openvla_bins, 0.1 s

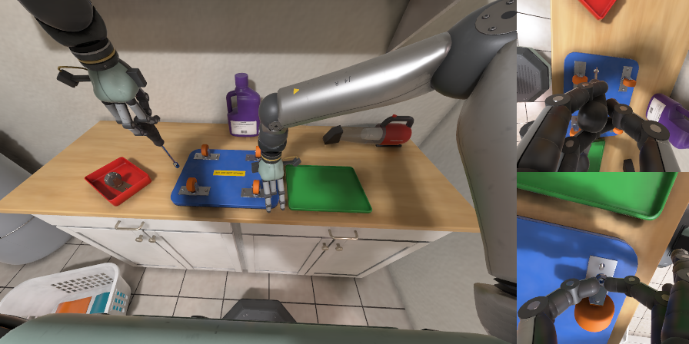R 34 57 609, -1 68 73, 25 71 -66, 4, tips 0 -13 129, 23 85 142, 0 9 131, -23 82 143. L -286 -131 439, -4 47 88, -3 -88 47, 24, tips 0 10 144, 23 -3 147, 0 -31 146, -23 11 140. Base. Camera 543, 0 -68 -74

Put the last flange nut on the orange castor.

128 130 130 128 128 128 1 128 128 128 128 128 128 128 128 128 128 128 128 128 128 128 128 128 128 18 128 128 128 128 128 128 128 128 128 128 128 128 128 128 128
